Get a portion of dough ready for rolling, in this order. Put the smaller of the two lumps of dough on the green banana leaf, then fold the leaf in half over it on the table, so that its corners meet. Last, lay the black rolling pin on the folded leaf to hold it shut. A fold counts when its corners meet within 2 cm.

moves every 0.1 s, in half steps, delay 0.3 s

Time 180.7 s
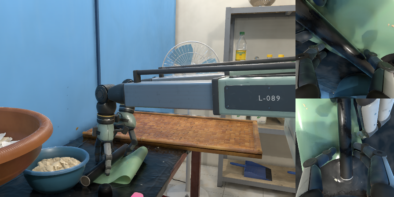C511 R477598497484593466406496533042t500470645i512529646m488529647e510539509 L466601476493600498537501407095t500557646i512443647m488444647e491538463

R511466542t500501500 Lt500499500
R513474557 Lt500500499
R513484560
R511488550
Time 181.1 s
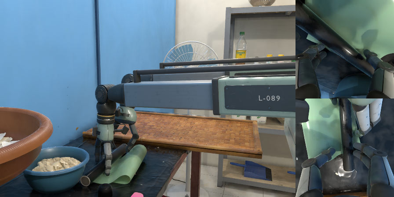C511 R478593500484593466406496533045t500468645i512529646m488529647e511535511 L466601476493600498537500407095t500557646i512443646m488444647e491538463

R507492531 Lt500500501i500505501
R504496514 Lt500500501
hold
hold
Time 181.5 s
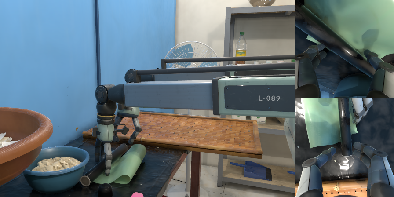C511 R480590510484593466406496533044t500469645i512530646m488530647e512532520 L466602476493600498537501407096t500557645i512443646m488444647e491538463

hold
R496498499t500497500i500503500m500503500
R493498499t500495500i500506500m500506500 Li500505501
R491498498t500495500
R490500496501502501500t500495500i500506500m500506500
R488500495t500496500i500505500m500505500
